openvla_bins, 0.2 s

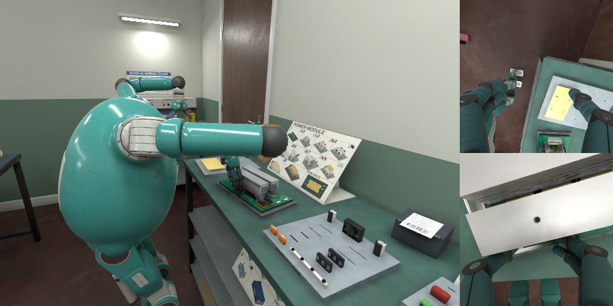R 19 129 990, 11 92 38, 37 32 -87, 54, tips 0 -36 145, 12 36 147, -12 34 147. L -281 -151 1286, -3 95 31, 83 -14 54, 105, tips 0 62 145, 12 -61 147, -12 -61 147. Base. Camera 482, 2 -95 -31

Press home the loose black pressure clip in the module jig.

128 117 124 128 128 128 110 128 128 128 128 128 128 128 128 128 128 128 128 128 128 128 214 128 128 128 128 128 128 128 128 128 128 128 128
